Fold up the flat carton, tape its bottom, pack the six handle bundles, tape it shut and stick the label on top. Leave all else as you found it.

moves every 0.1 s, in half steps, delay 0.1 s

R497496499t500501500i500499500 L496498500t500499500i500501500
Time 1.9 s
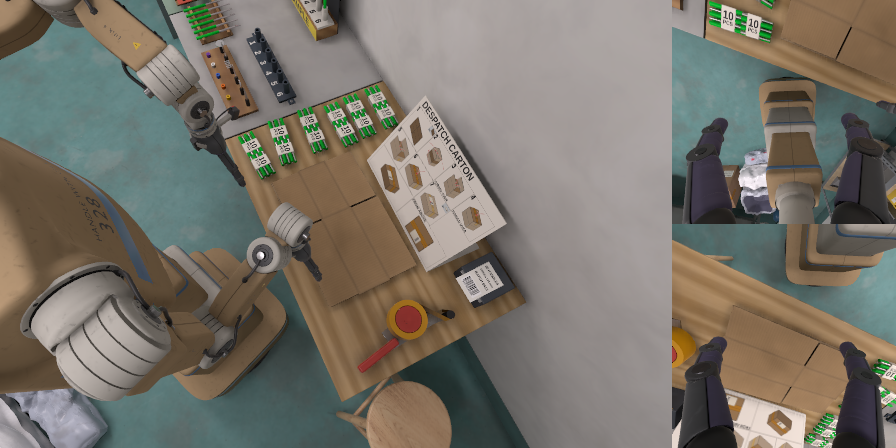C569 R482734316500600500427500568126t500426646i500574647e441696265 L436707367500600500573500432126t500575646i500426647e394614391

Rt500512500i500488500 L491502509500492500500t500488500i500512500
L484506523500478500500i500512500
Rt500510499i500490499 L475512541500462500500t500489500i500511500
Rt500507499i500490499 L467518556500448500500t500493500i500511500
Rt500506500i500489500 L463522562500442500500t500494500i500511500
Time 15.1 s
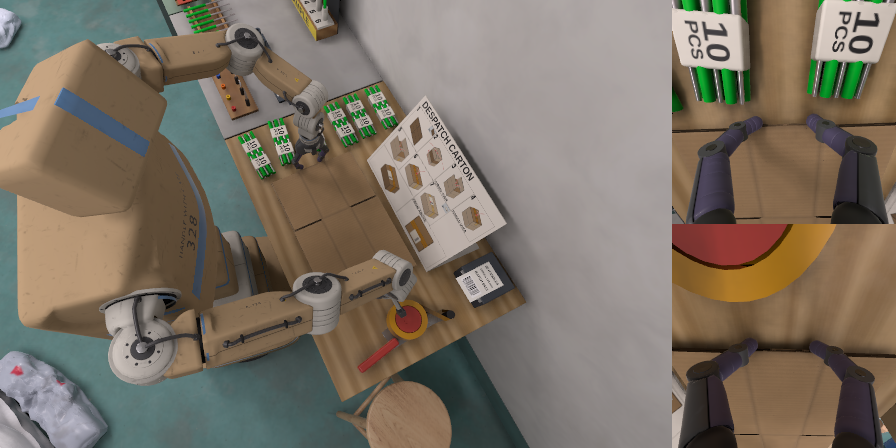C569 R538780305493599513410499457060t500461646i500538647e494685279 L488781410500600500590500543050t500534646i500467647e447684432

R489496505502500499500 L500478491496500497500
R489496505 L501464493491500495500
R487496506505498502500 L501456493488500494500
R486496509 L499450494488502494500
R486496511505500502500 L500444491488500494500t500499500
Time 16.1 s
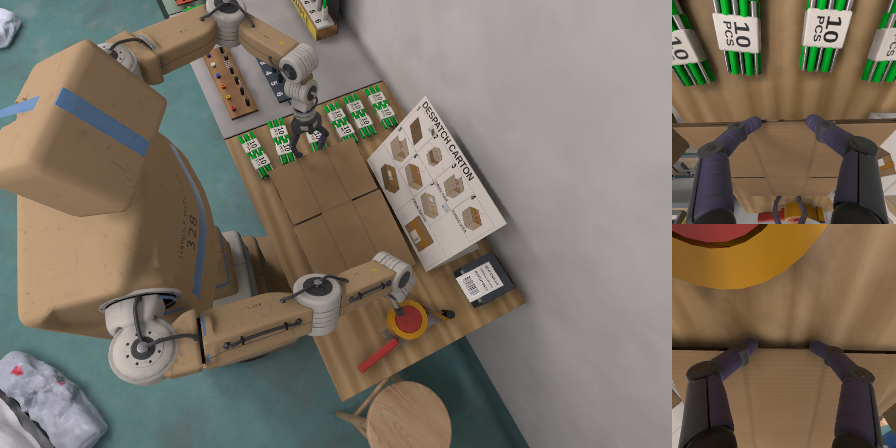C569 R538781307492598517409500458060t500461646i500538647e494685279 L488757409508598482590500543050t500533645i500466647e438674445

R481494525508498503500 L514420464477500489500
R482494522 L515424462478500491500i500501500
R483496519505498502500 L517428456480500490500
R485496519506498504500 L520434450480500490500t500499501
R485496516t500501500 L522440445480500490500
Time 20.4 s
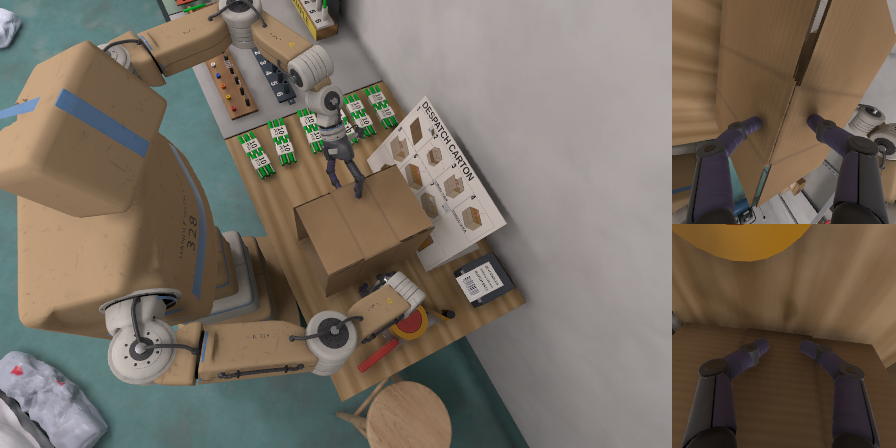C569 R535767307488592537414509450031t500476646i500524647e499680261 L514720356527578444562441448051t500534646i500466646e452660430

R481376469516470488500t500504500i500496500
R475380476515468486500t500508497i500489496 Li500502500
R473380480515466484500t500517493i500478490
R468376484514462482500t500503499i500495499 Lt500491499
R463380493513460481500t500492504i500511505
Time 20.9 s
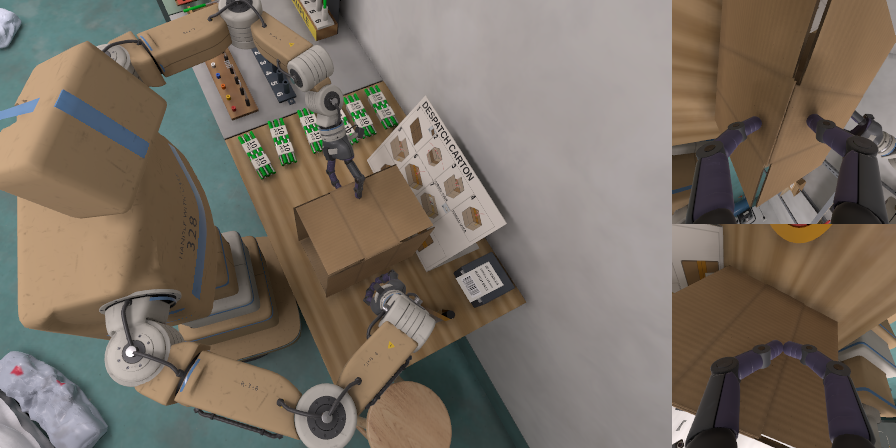C569 R531735299490588547434529431000t500492642i500504641e497664233 L514720356527578444562441448051t500534646i500466646e452660430

R455386504511456477500
R447396514512454474500t500494502i500509503
R439410530511452472500
R432434544508452471500 Li500503500
R426456558506450471500 Lt500491499
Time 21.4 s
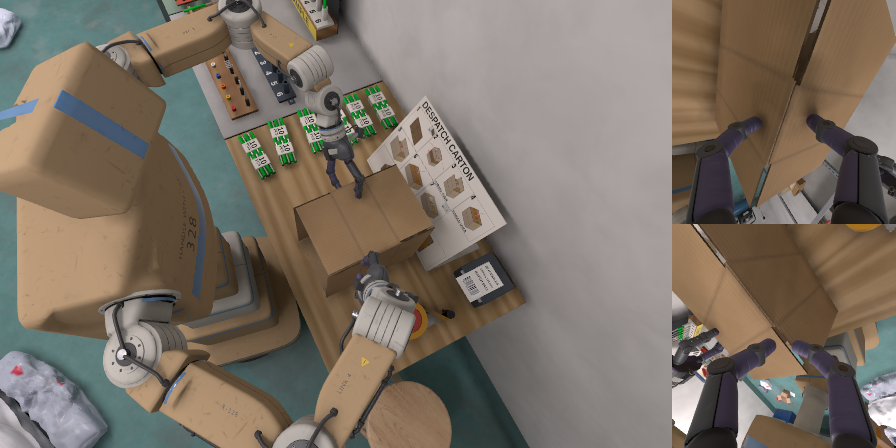C569 R518708303491585552476549416018t500483646i500517646e492652223 L514720356527578444562441448051t500534646i500466646e452660430

R422478569503452470500e509478529
R421494576500454469500 Lt500490499
R419504577496454469500
R425500570494452470500 Li500503500
R433496559493456472500
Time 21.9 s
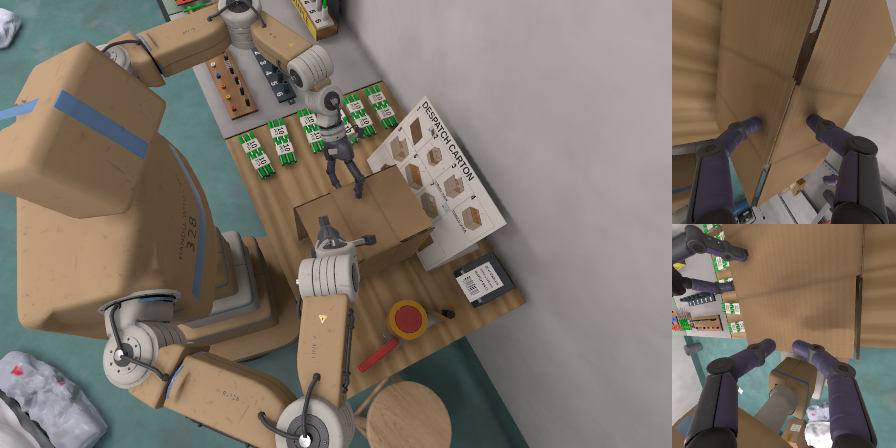C569 R498705321494587548528548417018t500483646i500517646e495646231 L514720356527578444562441448051t500534646i500466647e452660430

R457518534496472482500
R483544510
R497556499503498496500 Lt500490499i500504500
R498558496505500493500
R502556499506502488500
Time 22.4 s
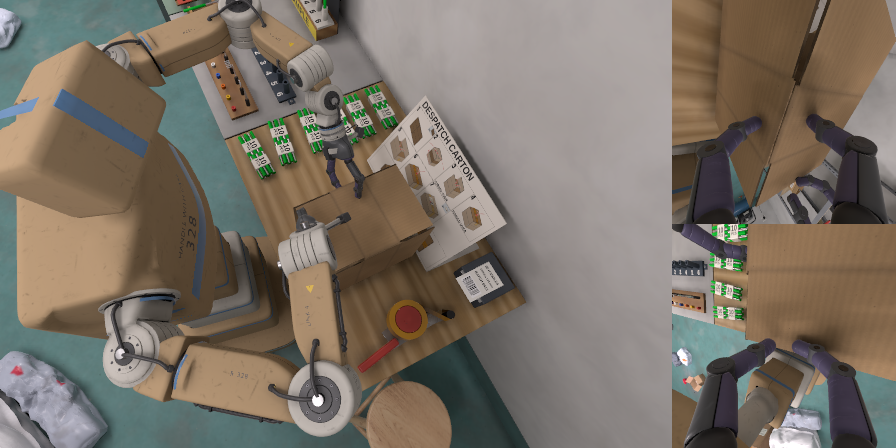C569 R491714327497589546547541422018t500483646i500517646e498647242 L514720356527578444562441448051t500534646i500466647e452660430

R508556503505502487500
R515554508505500487500
R523552511507500488500i500504502
R531546514507500488500 Li500505499
R536542516506500486500i500506503e503534501
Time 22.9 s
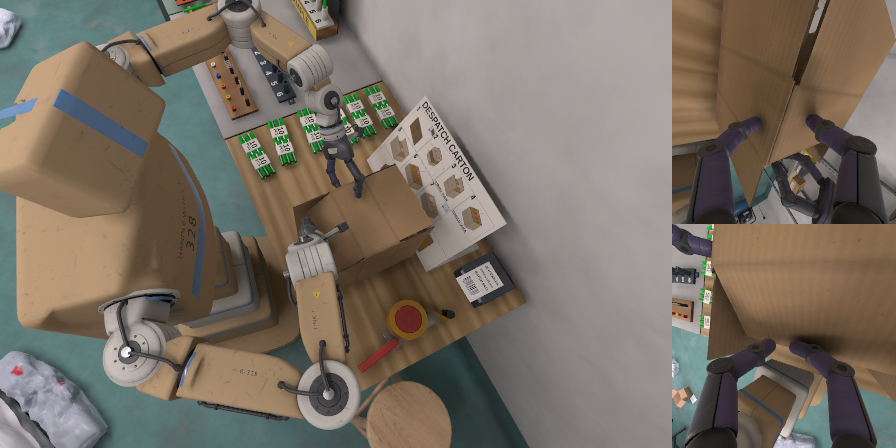C569 R495729329507586551552540425014t500483646i500513645e499658241 L514720356527578444562441448050t500533646i500466647e452660430

R543534519506500486500
R545526520506502486500i500507503
R551518522506502486500i500507503
R545510520506500486500
R508500503503500496500i500507502 Li500505499
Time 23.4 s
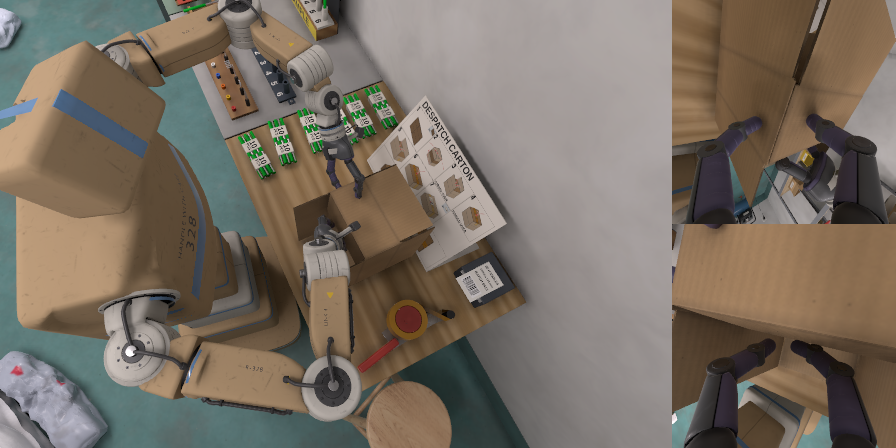C569 R507736335517582555556538427017t500483646i500516647e500665243 L514720356527578444562441448050t500534646i500467647e452660430

R465490483499500507500
R440476473495500513500i500505501 Lt500490498
R440468473493500512500
R463476482495500509500i500501500
R483490493
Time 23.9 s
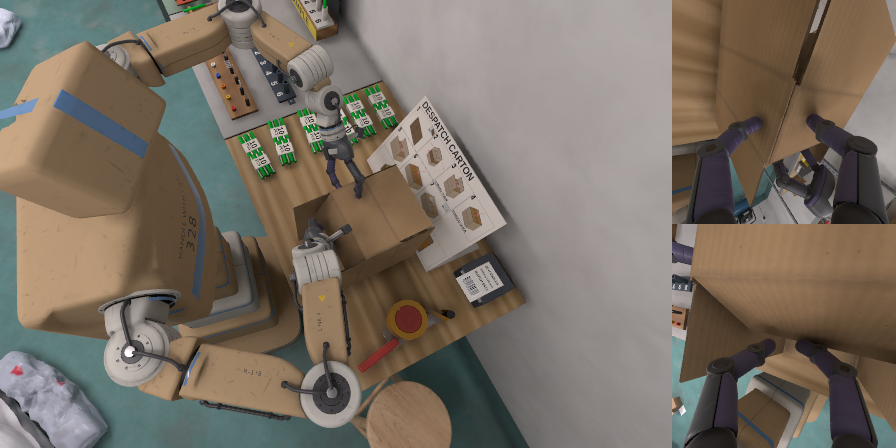C569 R498732330512584553554539426022t500483646i500521648e499663241 L514720356527578444562441448050t500534646i500467647e452660430

R495496498498500501500i500499499
Ri500499499
Ri500498499
R497498499 Lt500489498
Ri500498500
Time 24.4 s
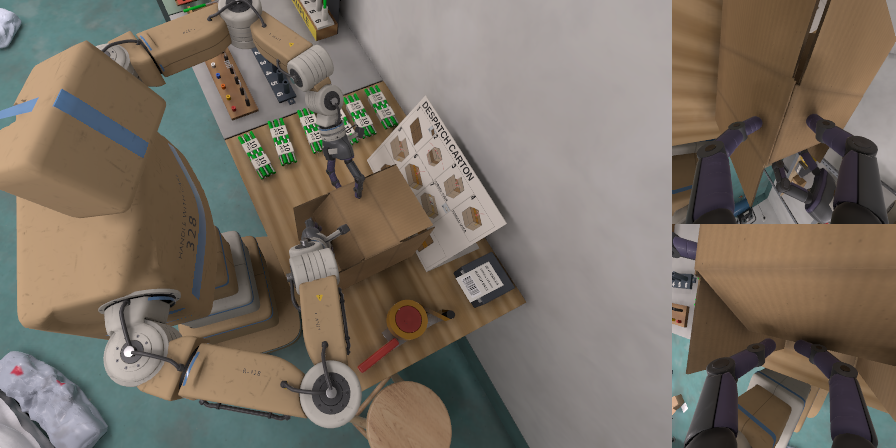C569 R497732330511584552554539425020t500482646i500519647e499662241 L514720356527578444562441448050t500534646i500467647e452660430

R498498501i500498500
R500500500
Ri500499500
R498498501
hold
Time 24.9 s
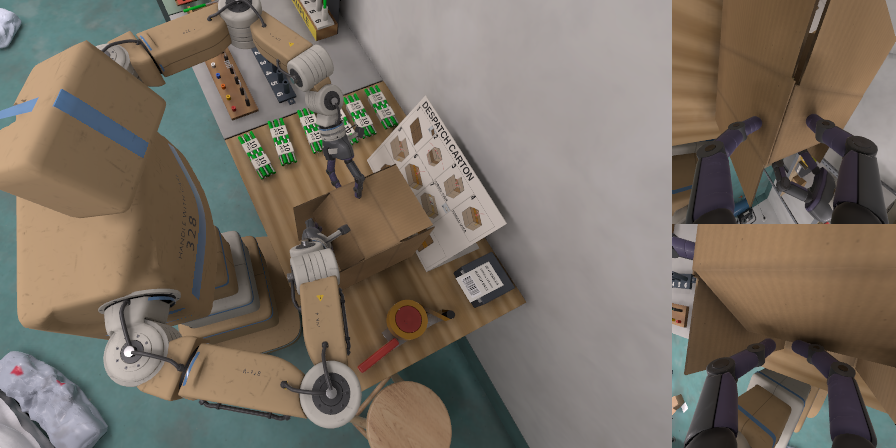C569 R498732330511584552554539425018t500482646i500517647e499662241 L514720356527578444562441448050t500534646i500466647e452660430

hold
R500498500 L495510498i500506499
R500498500500502500500 L497510499502500504500 B499499502
R503498501 L500510500 B497497504
R504498503500502500500 L503510501502502504500 B496495507
R505498502500504500500 L506510499502504504500i500506500 B495493509
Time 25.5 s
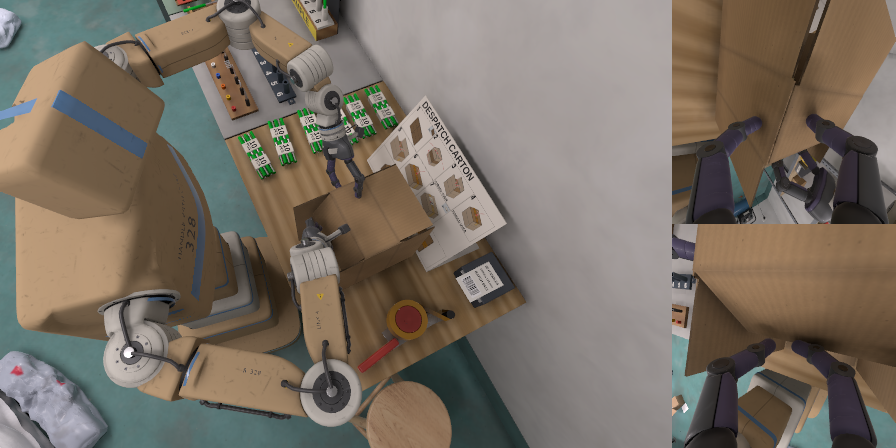C569 R498732330511585552553539425017t500482646i500516646e500662241 L514720356527578444562441448050t500534646i500467646e452660429

R508498503500504500500i500501500 L509510500502504504500 B493492511
R511498504500504500500 L512510501502504504500 B492491512
R512496506500506500500 L513510500502504504500 B491490514
R513498505500506500500 L516510501502504504500 B491489515
R513498505502506499500 L516510501502504504500 B490489516
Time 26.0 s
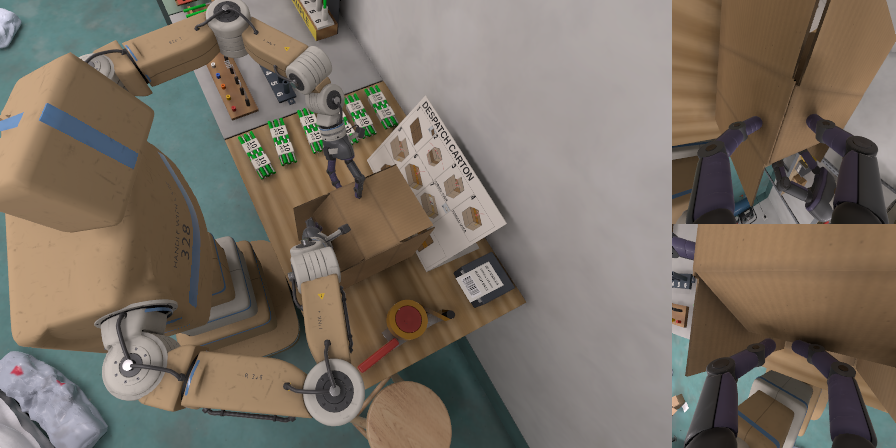C569 R498732330511585552553539425018t500482646i500517646e501662242 L514720356527578443561441448050t500534646i500467647e447659422

R514498506502508499500 L516510501502504504500i500506499 B489488517
R514498506500508500500i500502501 L519510502502506504500 B489488518
R513498505500506500500 L516510501502506504500 B490488517
R514498506500506500500 L516510501502504504500 B489488517
R514498506500506500500 L516510501502504504500t500489499 B490488516
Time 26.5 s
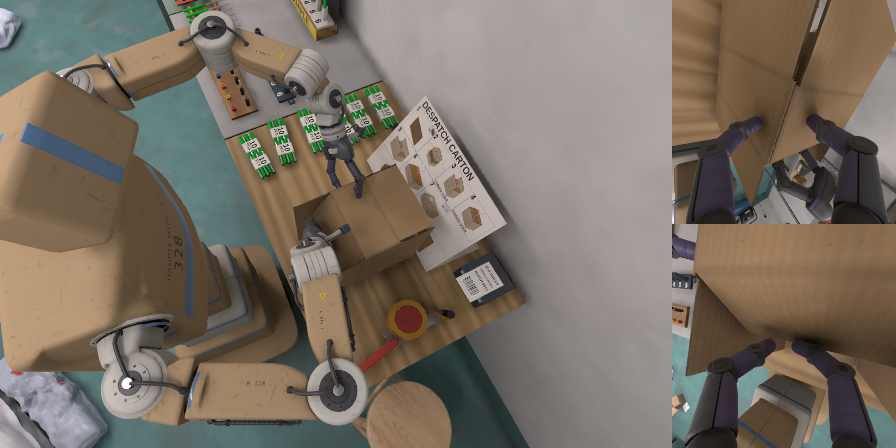C569 R498732330511584552553540425017t500482646i500516646e502662242 L514720356527578443562441448050t500534646i500467647e441658410

R512496506499506498500i500502501 L514508502502504504500 B491489515
R511498504500506500500 L513508500502504504500 B491490514
R511498504500506500500 L512510501 B492491512
R508498503 L507510501502502504500i500505499 B493493510
R506498504501504497500 L504510500502502504500t500488498 B495494509
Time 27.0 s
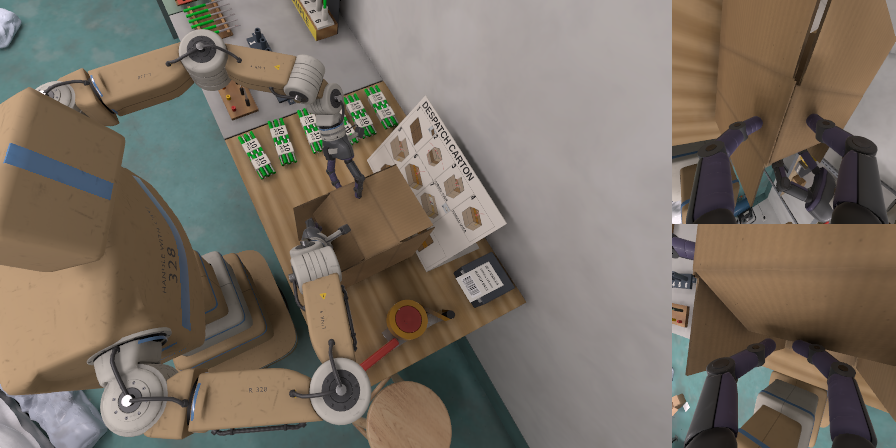C569 R498732330511585552553540425018t500482646i500517647e503662242 L514720356527578444562441448050t500534646i500467647e438657397

R504498503i500501500 L503508501 B496495507
R502498504500502500500 L498508501502500504500 B497497504
hold
L493510499
hold
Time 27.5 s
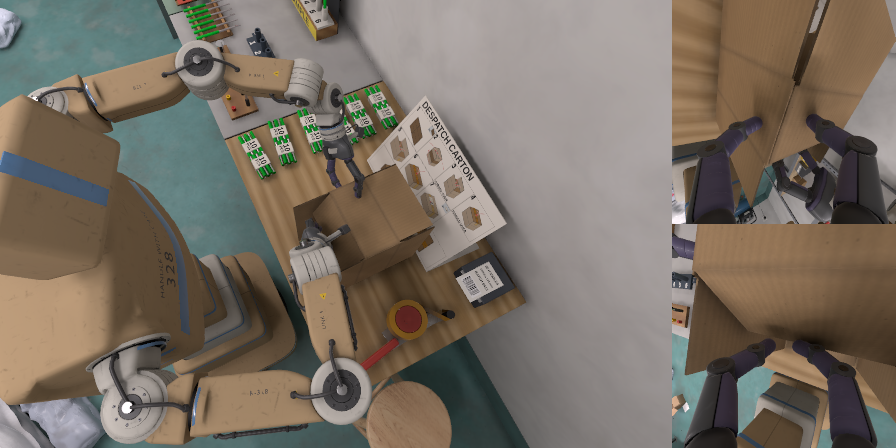C569 R498732330511584552553540425019t500482646i500517647e504662242 L514720356527578444562441448050t500534646i500467646e437656390

hold
hold
R478474491497500504500t500490500i500511500 L494484505500500500500t500490498i500503499
R456452483495500509500t500486500i500517499 L489472514t500491498i500503500
R454442482495500509500 L477466531t500495499i500502500
R462446485496500506500i500506500 L465472552t500507501i500499500
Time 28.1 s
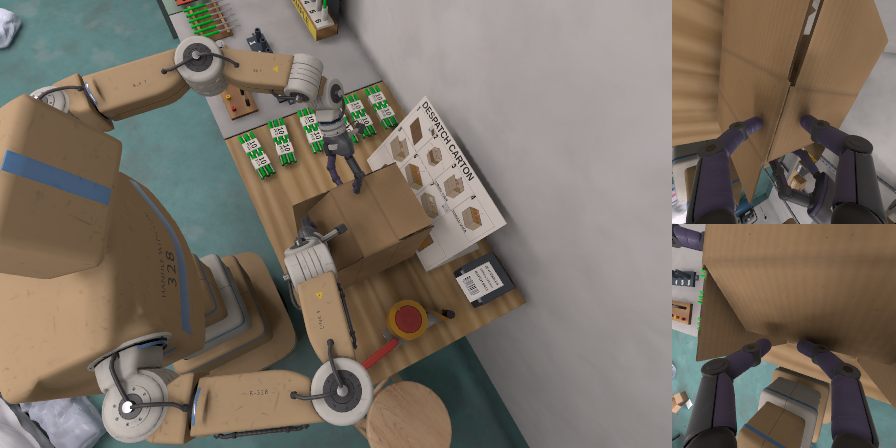C569 R494727328509585551552540425035t500474646i500526647e503658242 L514718358527578443561440448040t500525645i500469646e436655392

R467446487498500505500i500500501 L457484576t500510501i500497500
R478448486500500504500i500498500 L453502583497500499500t500509501i500497500
R514448464507502505500i500498500 L464510564490500489500
R551450440517506507500 L476514538482500477500
R574458422527508509500 L484522521479498470500i500499500
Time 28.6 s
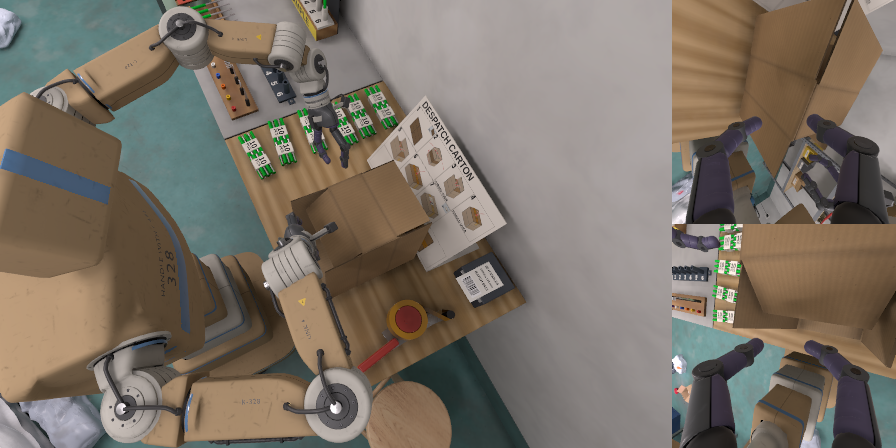C569 R489714323505585552549543424046t500469646i500531647e503650236 L505715375530575442559437450051t500535646i500467646e426654409

R581472419529508510500 L486528513478496468500
R582494422533508513500 L491540509476496469500
R585514428539508517500 L494552505476496469500
R583540442543510519500 L497560499477494471500
R578560455546510522500 L499564494477492471500
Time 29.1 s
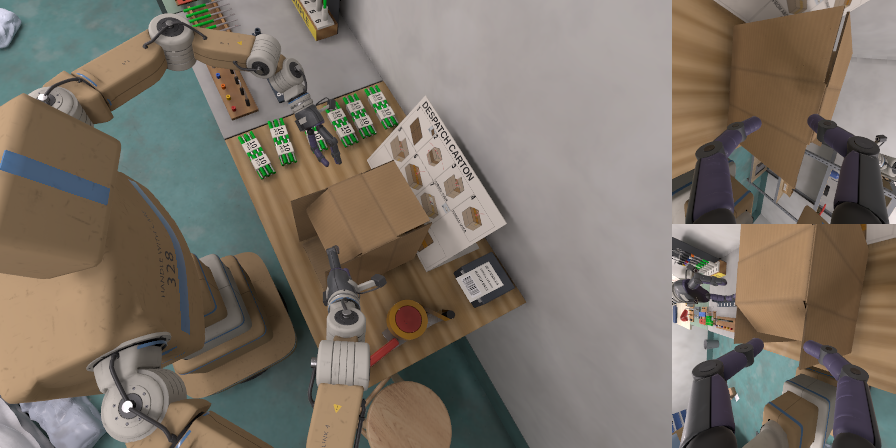C569 R510709304500568573537568437046t500469646i500531647e493662200 L503724379550552430540415465052t500535646i500466646e411673423

R568580476546510522500 L498564492477490471500
R560594495546510522500e505572524 L499560489477488471500
R548602512546508522500 L501556488479486470500
R540602523545508520500 L502550486480486472500
R533598526541508520500 L503542483481486474500
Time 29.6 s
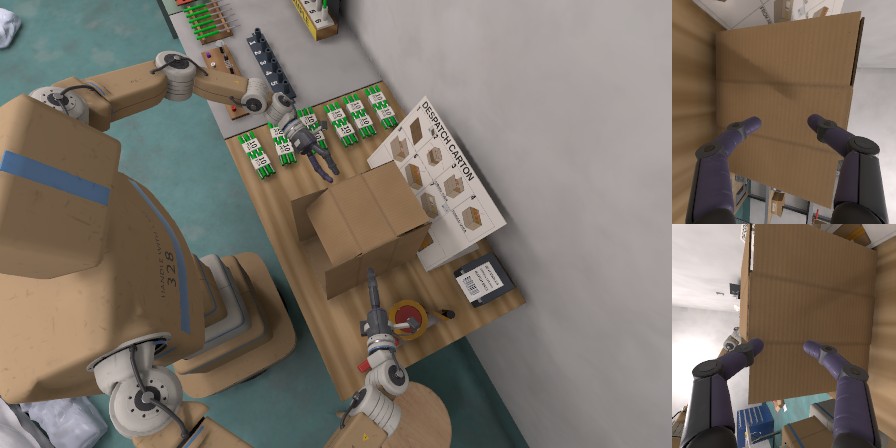C569 R529729299496533594516594469046t500469646i500530647e489680199 L505740377566523428518403485053t500535646i500466646e405696418

R526582527535506517500 L504534480483486479500
R521568525528506513500 L502528481487486482500
R518552523522504509500 L501520484491488486500
R510534517515504508500 L501514488493492490500
R500512513
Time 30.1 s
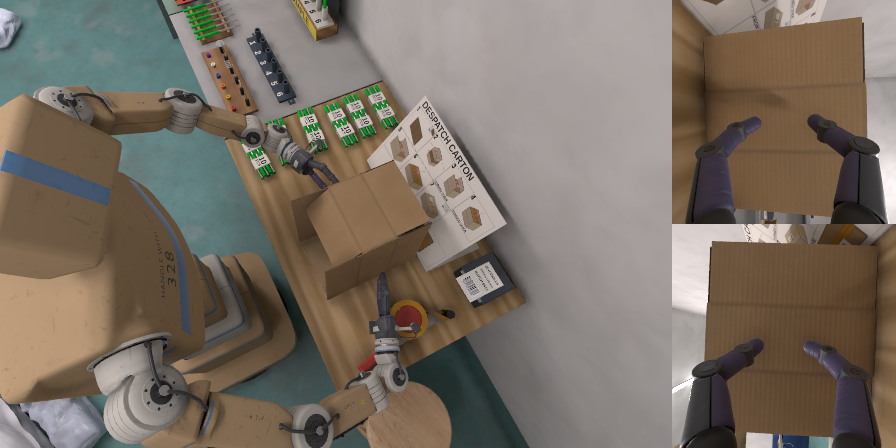C569 R537750304497503600503600497046t500469646i500530647e487707226 L506749372576501435500400499053t500535646i500466646e405711405

R495500509504502503500
R495494504 L496496497
hold
hold
hold
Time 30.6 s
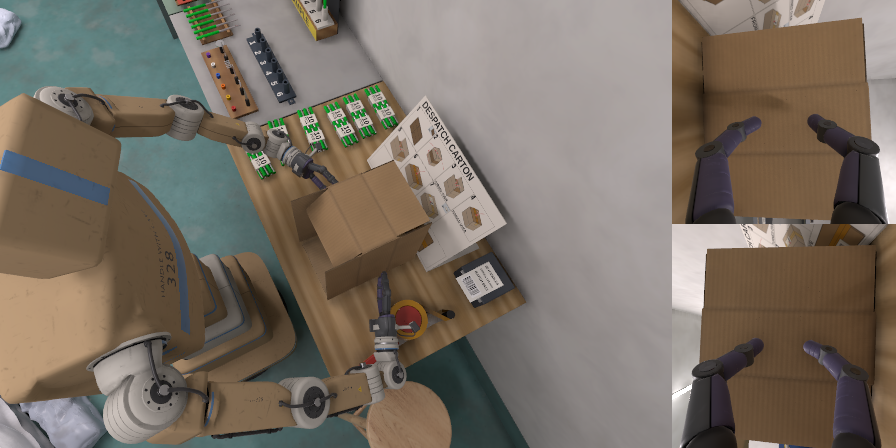C569 R538752305499500600500600500046t500469646i500530647e486709235 L507750372577498436498400501053t500535646i500466646e405713402

R495492503 L496494502
hold
R495492503
R495494503 L496496500
hold
hold
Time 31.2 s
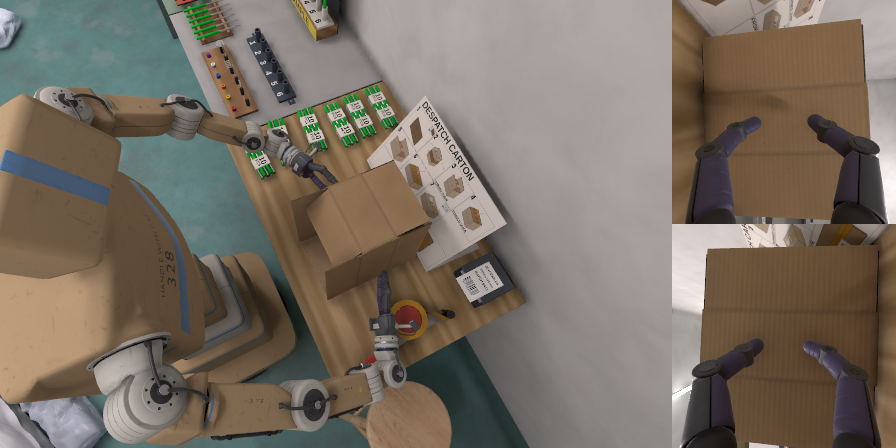C569 R538751306499500600500600500046t500469646i500530647e486709234 L507750372577498436499400501053t500535646i500466646e405712403

R490494507 L502498486
R485494519 L509500467
R484496523 L510502457
R484496523 L510500462
R485496520 L508498470
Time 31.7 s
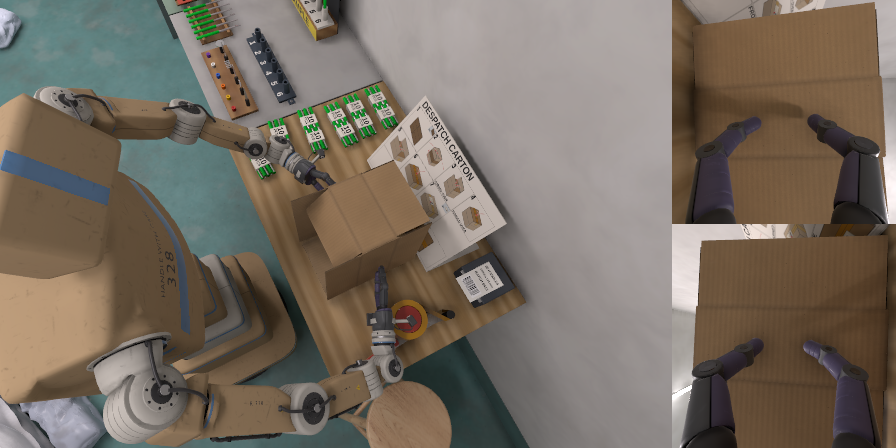C569 R536751310499500600500600500046t500469646i500530647e486709232 L509751365577498436498400501053t500535646i500466646e407713400

R488496517 L506498480
R489494514 L502498486
Li500499501
R492486511500500504500i500501501 L499486489499502503500i500498501
R492474511498500510500i500501501 L497476490497502508500t500498500
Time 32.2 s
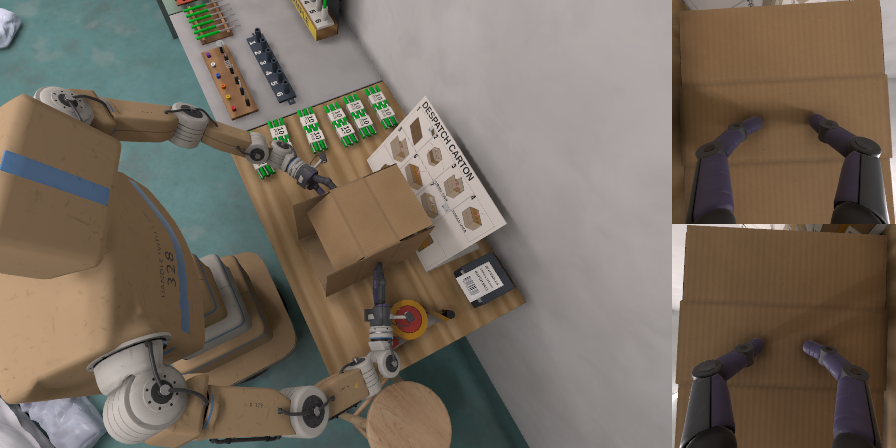C569 R535751312500501600500600499045t500469646i500530646e486709231 L510751363577498437499400501053t500537646i500467646e408714398

R490460511494500516500 L497462490492500515500t500498501i500497502
R487450511493498521500t500500501 L494454492488500521500t500498501
R484440512488500530500 L492446493485500529500t500498501
R481436516485500538500t500499501i500501502 L488442494484500536500
R477438518483500544500i500500502 L482442495481500543500
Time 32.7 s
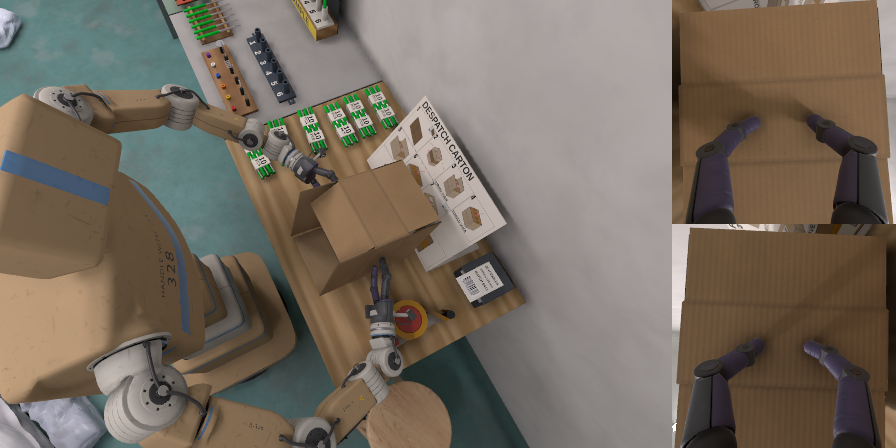C569 R534741312500510599481598490045t500470646i500531646e489701217 L509742363577508437518402510053t500534646i500465647e403710408

R474442519480500545500e511460477 L479448497479500544500e488470535
R470450521479502548500e512466488 L475454499478500546500t500501500e493470528
R468460522479502548500t500499500 L473462500478502546500
R469472524481500547500 L473472500478502546500
R469482524481500547500 L474482501479500548500t500501500i500500501
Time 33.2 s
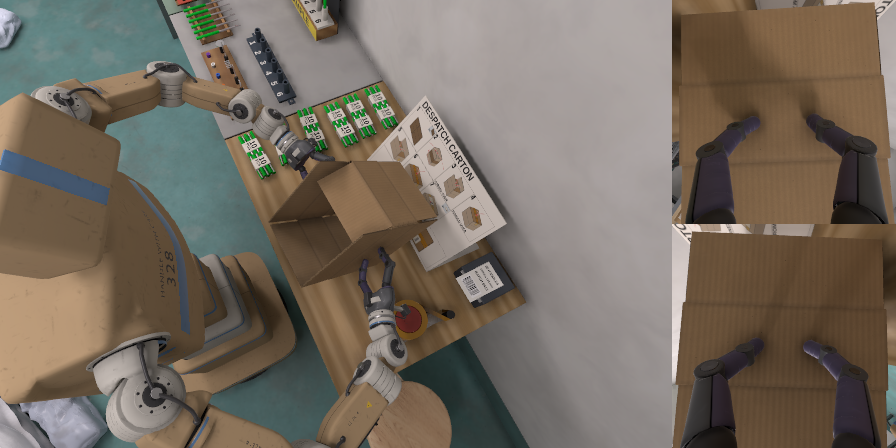C569 R529730314495530595444578473045t500469647i500530647e491689209 L503732366571527435555421527053t500534646i500465647e398701419

R469494524479502548500 L475492503479500548500t500501500i500499500
R468502522478502546500 L477502502481500547500t500501500i500499500
R470514521478500546500 L479512501481500547500i500499500
R475524521479500548500t500501500 L479522499479500548500
R478532519478502546500 L484530499480500545500t500501500
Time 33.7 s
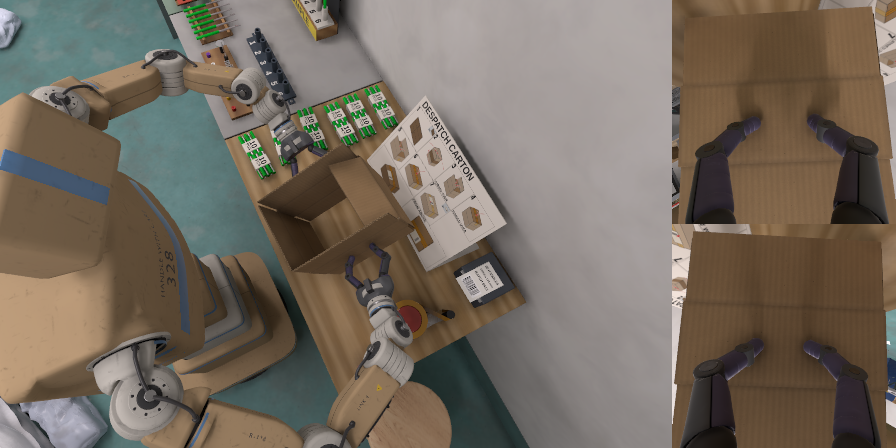C569 R523733317480544587418541460045t500469646i500530647e496685215 L497734368556543429582458539053t500535646i500465646e401694422

R480538519479502544500t500501499 L488536497481502543500
R485540514482500537500 L493538495484502536500i500499501
R488538512485500529500i500501500 L498536492488502530500
R492532511490500520500 L499530489491500522500
R492522511494502514500 L499520489494500514500
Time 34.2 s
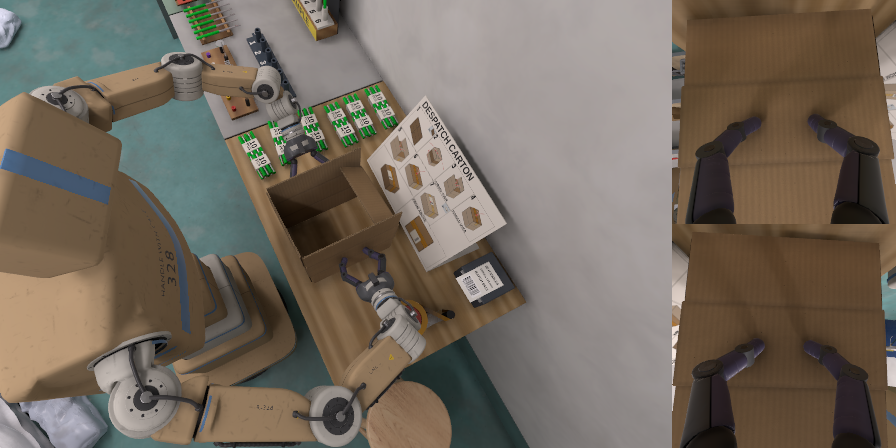C569 R520744319465550579410505456045t500469645i500531647e500685231 L494745370540549422590493542053t500536646i500466646e412690416

R492512511497502508500 L499510489
Rt500499501 L499502489499500503500i500498501
hold
hold
R501488493487500495500t500496501i500503502 L492494506514500506500t500502500i500495501
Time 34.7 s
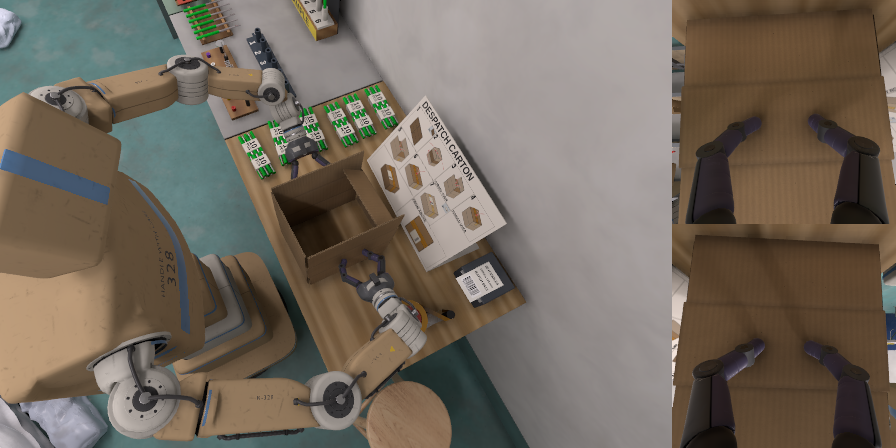C569 R520747319463551578410500457045t500469646i500531646e500685237 L494747370538549422590499543053t500536646i500466646e415690413

R507478479472500489500t500482500i500517501 L481480520526500512500t500503500i500493501
R510452475463502489500t500472499i500529499 L466442521529500510500i500496500
R505428487460504490500t500475500 L450404506528500507500i500499500
R501414497458506491500t500486500i500515499 L445384497524500504500
R500410500459510489500t500496500 L448378489522502505500i500501499
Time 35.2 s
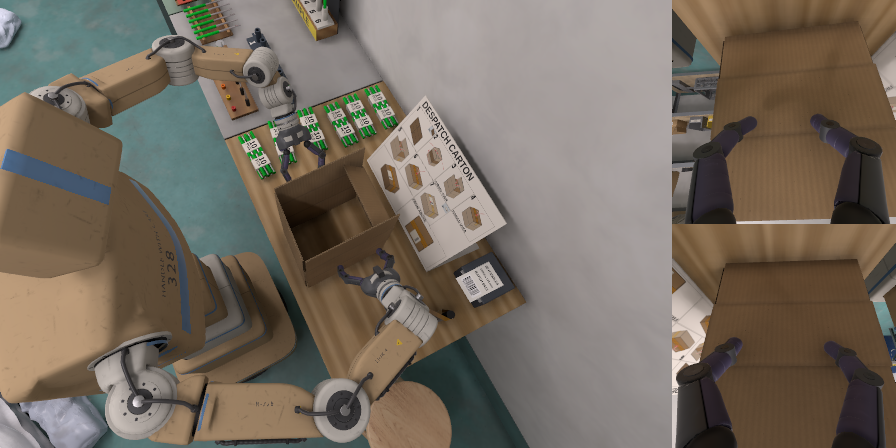C569 R523737315470573562409496459100t500441646i500557647e503674235 L487734373534568435590496543061t500539646i500461647e409683422

R500410500461514488500e504410540 L451382477519502507500e501422520
R502412499463516489500e497402548 L453388463519504507500i500501500e505402511
R504412498463520489500e489398554 L451398444520506508500e516390497
R503416496465524488500e479402559 L450414424520508510500e533392475
R500426500467524487500e472410567 L455448402521512512500e549404450
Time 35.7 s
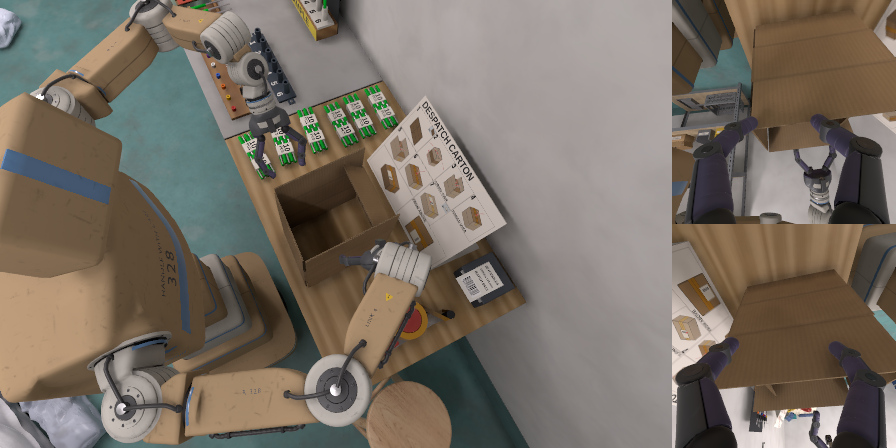C569 R525715314486592537403495476104t500440646i500560647e503650243 L474706364529580448591493540060t500539646i500462647e407661427

R496436506469526486500e462420578 L460480386524518513500e573422429
R492450515470526488500e456436588 L464500384527522514500e576430405
R489462523472524489500e451450592 L468502393527524514500e568432392
R489474523480520490500e456470583 L473494417523520511500e548436401
R489486519488514493500e468488562 L479486448515516508500e523448429
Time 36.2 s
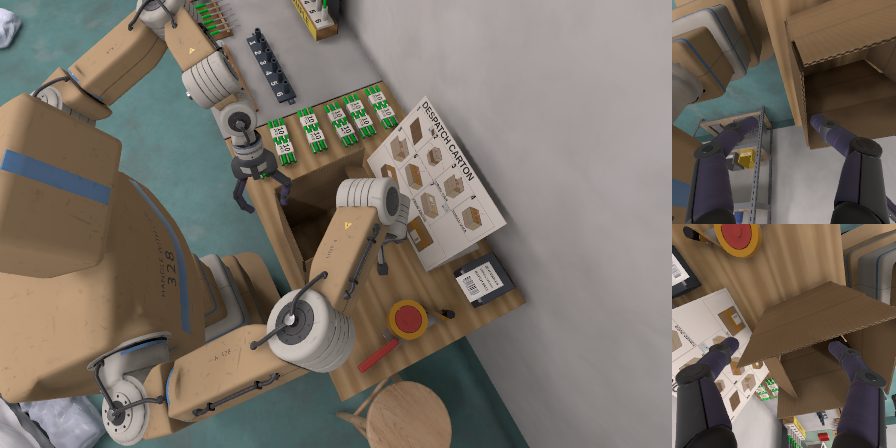C569 R524702317503599512400503499104t500440646i500560647e492631261 L465703336511593465597497522060t500539646i500462647e424639407

R492494511494506496500 L489488477e507470463
hold
L497496499500500500500
hold
hold
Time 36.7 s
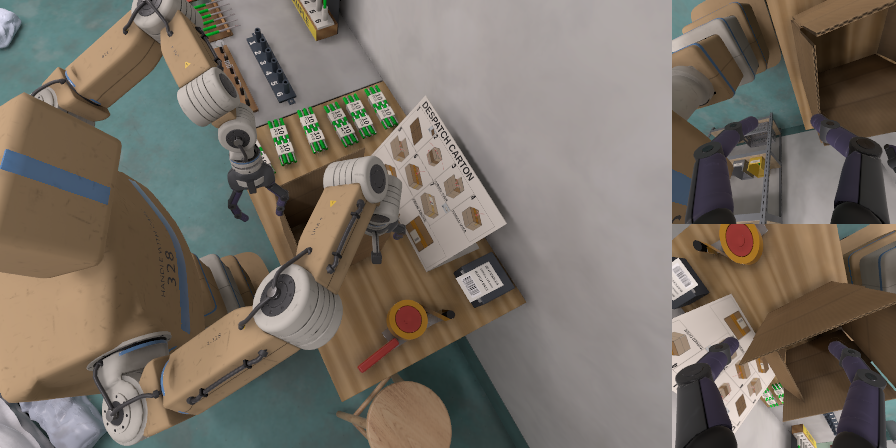C569 R524701319505600508400505503104t500440646i500560647e488628269 L464701332507595469598499517060t500539646i500462647e427632397

hold
hold
R495500498
R496502495
hold
R496498495
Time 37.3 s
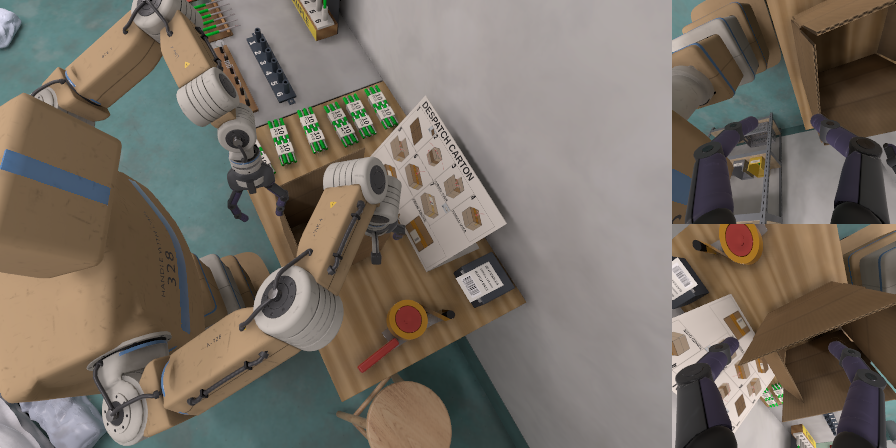C569 R524701319505600508400505503104t500440646i500560647e488629268 L463701332507595469598499517060t500539646i500462647e427632397

hold
hold
B500499501
B499496509
B498489523
